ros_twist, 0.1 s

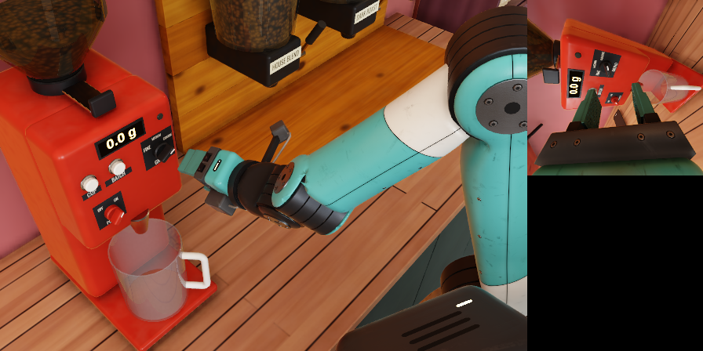R 651 26 1309, 93 4 -37, -30 -51 -80, 50. Camera 172 363 1863, 51 -50 -70, -70 -72 0

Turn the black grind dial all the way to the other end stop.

finished: true
